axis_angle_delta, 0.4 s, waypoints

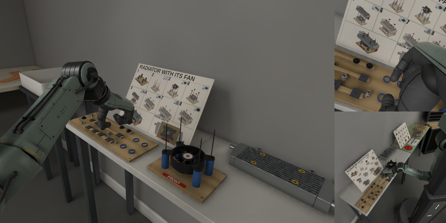R 164 429 99, -16 19 -97, 68 73 3, 16, tips 22 31 129, 23 79 130, 8 52 90, -14 49 80. Base. Camera 384 -228 445, -5 92 -39, 100 7 4

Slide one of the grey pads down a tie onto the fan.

position: -11.4 9.1 -5.2; rotation: 0.71 0.61 -0.36 9.8; gripper: 1.4; thumb: 0.0 0.2 0.0; index: -0.1 0.0 0.0; middle: 0.0 0.0 0.0; ring: 0.0 0.0 0.0
base: 0.0 0.0 0.0
